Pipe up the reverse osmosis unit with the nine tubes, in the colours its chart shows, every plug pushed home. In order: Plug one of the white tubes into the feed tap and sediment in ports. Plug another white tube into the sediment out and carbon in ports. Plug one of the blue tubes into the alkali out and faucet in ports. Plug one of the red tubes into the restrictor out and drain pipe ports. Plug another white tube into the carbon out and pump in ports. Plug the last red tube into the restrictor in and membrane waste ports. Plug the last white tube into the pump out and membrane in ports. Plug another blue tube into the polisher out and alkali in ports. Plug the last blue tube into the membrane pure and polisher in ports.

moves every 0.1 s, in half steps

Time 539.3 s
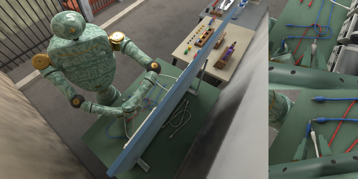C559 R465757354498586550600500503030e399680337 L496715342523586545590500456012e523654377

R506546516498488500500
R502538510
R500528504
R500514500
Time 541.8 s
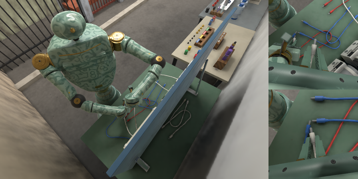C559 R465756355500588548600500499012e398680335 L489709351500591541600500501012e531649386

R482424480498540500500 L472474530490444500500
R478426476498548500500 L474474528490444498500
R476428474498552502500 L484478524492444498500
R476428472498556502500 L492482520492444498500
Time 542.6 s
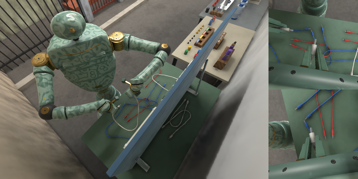C559 R455726343529591530572500430012e370659312 L485702359478596519566500575012e541644407

R480442472498556504500 L508488508496444494500
R482452474500556504500 L510488508498444494500
R486466478500556502500 L510490508498444492500
R490474482500556500500 L510490508498446492500
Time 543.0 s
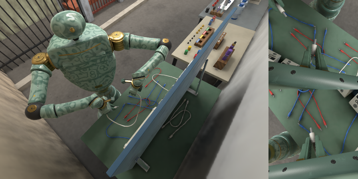C559 R452715337537592515537500407012e364648309 L487699361478597507530500595012e543642415

R492480484500556500500 L510488508498446492500
R492484486502556500500 L510488510500444492500
R494486484500556500500 L510490508500444494500
R492486484500556500500 L512494504500444496500
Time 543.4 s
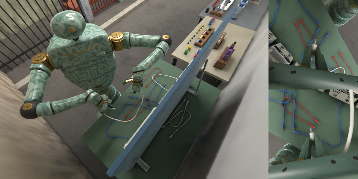C559 R450712334540592499497500400012e363642308 L489697362482598498489500599012e543640421

R492484484500558500500 L512496502502444496500
R492484486500558498500 L514498502502444498500
R492486484500558498500 L514500498500444500500
R492486484500556500500 L516504496498442502500
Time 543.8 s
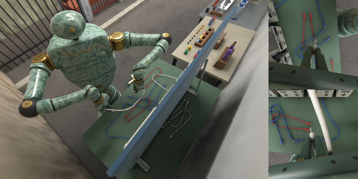C559 R448708330537591482456500410012e366637309 L492697362486599492450500587012e544640424

R492486486500556500500 L516504496498444502500
R492486486498558500500 L516504498498444504500
R490486486498558500500 L516502498498444502500
R490486486500556500500 L516502496496444502500
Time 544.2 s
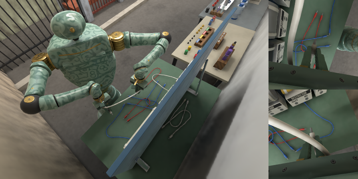C559 R447705327526591468423499436012e373631311 L496698361489598485419500558012e544640428

R492486486500548498500 L516504494496444502500
R494488488500540498500 L518506494496444502500
R494492494500528500500 L522508490494444502500
R496496498500516500500 L524510486492444502500
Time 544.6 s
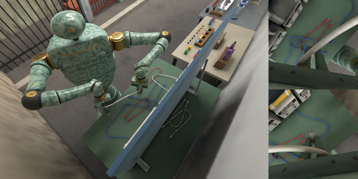C559 R445703325516591461408500462012e378625313 L500699359495598479402500520012e544641430

R498498498500508500500 L526512484490444500500
L528514482490446500500
L526512482490450498500e500496490
L522510484490458498500e500496490
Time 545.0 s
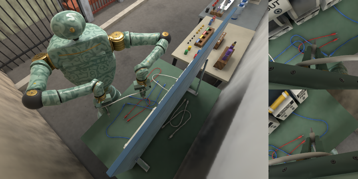C559 R445703324514591460406499465012e379625314 L505703355505596473402500481012e544641429

L516506488492470498500
L510504494496480500500
L506502498
L502500500
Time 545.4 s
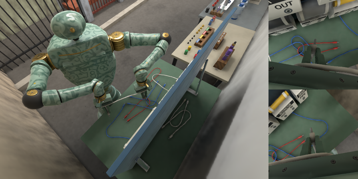C559 R445703324514591460406499465012e379625314 L507704353511595471406500465012e544641427

hold
hold
B498500503
B494502513
B487504527
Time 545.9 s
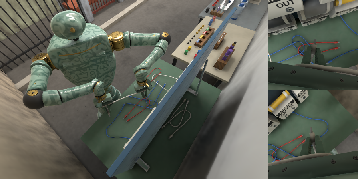C559 R447703326515591461407499463012e380625314 L508704356512595471407501464012e543641430

L502498506498500502500 B481506542
B475508554
B470509563
B467510570
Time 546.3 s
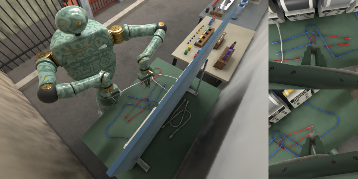C559 R459703344520591463414499450012e395625323 L516704383516595473414500450012e539641462

B466510573
B465510573
B466510570
B470509564
